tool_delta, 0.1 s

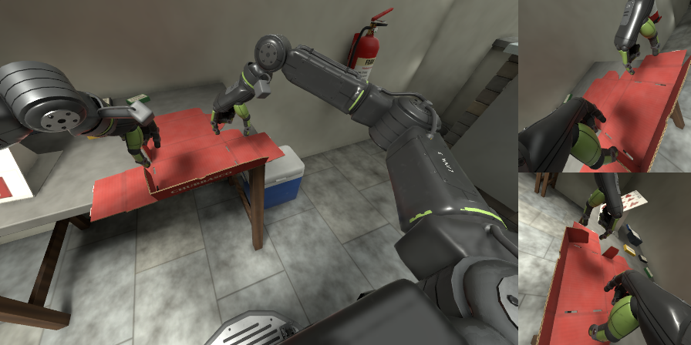R -77 315 467, -1 100 8, -100 -1 5, 44, tips 15 6 125, 15 88 126, 6 43 74, -10 40 65, -21 39 59. L -252 298 355, -4 100 8, -5 8 -100, 31, tips 15 -15 124, 15 -79 125, 6 -43 74, -10 -41 65, -21 -39 59. Base. Camera 425, 0 72 70, 100 0 0

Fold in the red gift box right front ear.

R515470493501501517498t500504500i500498500m500500500r500501500l500500500 L496487500498500516506t500505500i500495500m500500500r500500500l501500500
